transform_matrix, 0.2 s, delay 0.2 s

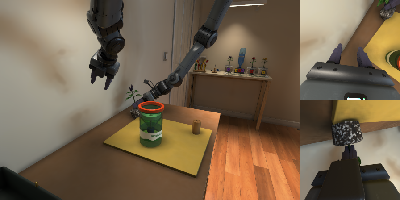R 516 -228 76, 79 35 -51, -32 94 14, 5. L 548 77 281, 49 -38 -79, -87 -23 -43, 48. Base. Camera 176 670 443, 25 -91 -33, -96 -27 2
right matrix: -0.520 -0.324 0.790 0.516 -0.057 0.936 0.347 -0.228 -0.852 0.135 -0.506 0.076; gripper: 0.005
left matrix: 0.015 -0.873 0.488 0.548 -0.897 -0.227 -0.378 0.077 0.441 -0.432 -0.787 0.281; gripper: 0.048
base: 0.000 0.000 0.000

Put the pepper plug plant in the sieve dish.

right matrix: -0.516 -0.341 0.786 0.515 -0.067 0.931 0.360 -0.227 -0.854 0.133 -0.503 0.105; gripper: 0.006
